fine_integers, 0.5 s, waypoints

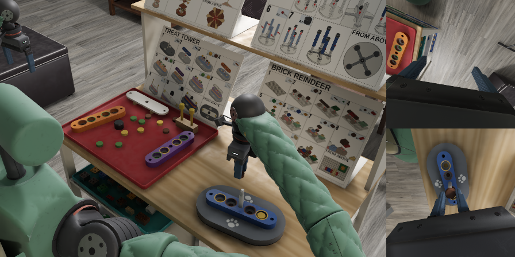R 472 -387 181, 0 1 -100, 100 4 0, 25. L 516 551 227, 0 0 -100, 0 100 0, 110. Camera -339 -710 989, 68 40 -61, 52 -86 1
47165,-38713,18107,-21770,-22548,-126,2456,51648,55114,22673,1,-31395,-8,11000

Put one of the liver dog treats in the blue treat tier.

46632,-43415,12002,-21813,-22574,1,1869,51670,55092,22681,-2,-31400,-26,11000
